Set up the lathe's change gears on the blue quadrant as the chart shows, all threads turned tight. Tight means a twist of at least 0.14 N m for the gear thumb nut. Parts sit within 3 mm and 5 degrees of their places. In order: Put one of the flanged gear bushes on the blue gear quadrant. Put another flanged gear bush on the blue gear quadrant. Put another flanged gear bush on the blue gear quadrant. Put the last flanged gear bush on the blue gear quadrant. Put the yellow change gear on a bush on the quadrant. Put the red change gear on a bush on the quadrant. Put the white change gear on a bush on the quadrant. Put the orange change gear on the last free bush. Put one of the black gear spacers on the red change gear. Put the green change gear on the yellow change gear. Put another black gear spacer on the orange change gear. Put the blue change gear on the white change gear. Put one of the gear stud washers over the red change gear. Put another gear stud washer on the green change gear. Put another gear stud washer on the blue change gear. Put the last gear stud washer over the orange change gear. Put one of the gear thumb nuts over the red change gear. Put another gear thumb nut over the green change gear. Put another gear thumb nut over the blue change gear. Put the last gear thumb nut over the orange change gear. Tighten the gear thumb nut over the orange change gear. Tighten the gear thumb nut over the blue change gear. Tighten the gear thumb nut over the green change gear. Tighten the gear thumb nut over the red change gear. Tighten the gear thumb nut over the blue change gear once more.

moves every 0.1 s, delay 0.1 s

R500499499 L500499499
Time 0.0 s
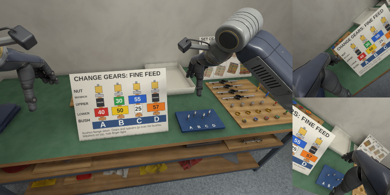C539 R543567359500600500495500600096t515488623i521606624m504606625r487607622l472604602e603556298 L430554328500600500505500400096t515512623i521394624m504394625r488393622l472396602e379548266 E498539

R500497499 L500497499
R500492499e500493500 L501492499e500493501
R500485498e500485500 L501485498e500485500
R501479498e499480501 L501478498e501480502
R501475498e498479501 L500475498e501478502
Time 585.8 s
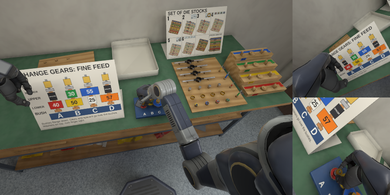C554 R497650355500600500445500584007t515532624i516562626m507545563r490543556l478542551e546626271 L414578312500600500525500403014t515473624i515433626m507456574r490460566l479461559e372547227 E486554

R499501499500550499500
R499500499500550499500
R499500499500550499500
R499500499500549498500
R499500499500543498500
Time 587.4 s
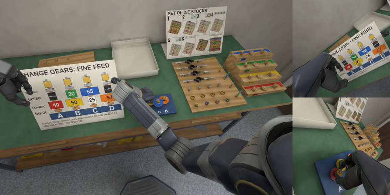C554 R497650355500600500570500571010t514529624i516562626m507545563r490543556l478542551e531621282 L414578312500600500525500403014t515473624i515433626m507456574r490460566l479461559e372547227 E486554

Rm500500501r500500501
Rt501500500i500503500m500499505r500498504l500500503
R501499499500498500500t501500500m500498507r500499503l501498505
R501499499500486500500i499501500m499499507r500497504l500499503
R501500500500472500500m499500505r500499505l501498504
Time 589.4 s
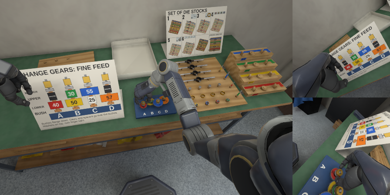C554 R496650355500600500404500472014t514526624i515568626m506543574r490540566l478539560e546616296 L414578312500600500525500403014t515473624i515433626m507456574r490460566l479461559e372547227 E486554

R501498499500450501500
R501499498500450501500
R501499499500451500500
R501499499500457500500
R501499499500466500500
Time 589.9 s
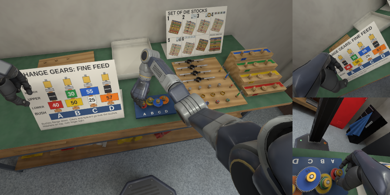C554 R496650354500600500466500406014t514526624i515568626m506543574r490540566l478539560e538599315 L414578312500600500525500403014t515473624i515433626m507456574r490460566l479461559e372547227 E486554

R502499499500481500500
R502499499500494500500
hold
hold
Rt500503500i500495500
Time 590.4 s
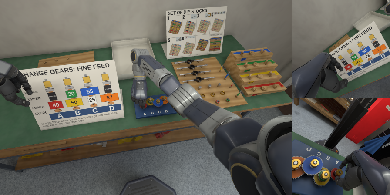C554 R496650354500600500498500400014t514526624i515568626m506543574r490540566l478539560e533593319 L414578312500600500525500403014t515473624i515433626m507456574r490460566l479461559e372547227 E486554

Rt500504500i500494500
Rt501504500i501494500
Rt501504500i501494500
Rt501500500i500497499
Rt501504499i501494498m500500499r500500499l500500499
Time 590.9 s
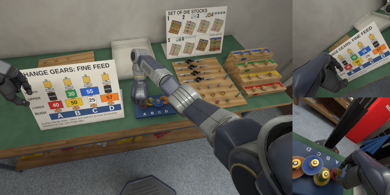C554 R496650354500600500498500400008t515530624i516562626m506543574r490540566l478539560e533593319 L414578312500600500525500403014t515473624i515433626m507456574r490460566l479461559e372547227 E486554

Rt501509497i502490496m500500497r500500497l501500497
Rt501511497i502488496
R501499499500502500500m500500497r500500497l501501497
R501499499500514500500m500500497r500500497
R502499500500527500500m500500497l500500498
R502499500501539500500t501511497m500500497r500500497l500500498
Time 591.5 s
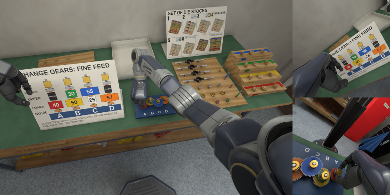C554 R496650354501600500489500401006t515531624i516560625m506544570r490540562l479540556e535595318 L414578312500600500525500403014t515473624i515433626m507456574r490460566l479461559e373547227 E486554

R501499499501547500500
R501499499500550500500m500500497r500501497l500501498
R501500500500550500500t503509498i501491497m500500497l500501498
R501500499500550500500t503507498i501492498m500500497r500501498l500501498
R501499499501550500500t503509498i501491497m500501498r500501499l500501498
